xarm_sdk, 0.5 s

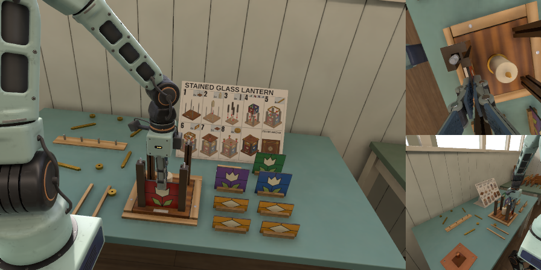R 291 -201 118, 0 0 -100, 100 0 0, 3. Base. Camera -325 -319 657, 86 2 -51, 7 -99 8
arm.set_servo_cartesian([290.5, -200.6, 117.8, 179.9, 0.3, 90.1])
arm.set_gripper_position(19)
base.move(0.0, 0.0, 0.0)

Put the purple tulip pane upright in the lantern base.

arm.set_servo_cartesian([290.5, -200.6, 116.8, 179.9, 0.3, 90.1])
arm.set_gripper_position(132)
base.move(-0.1, -0.1, 0.0)
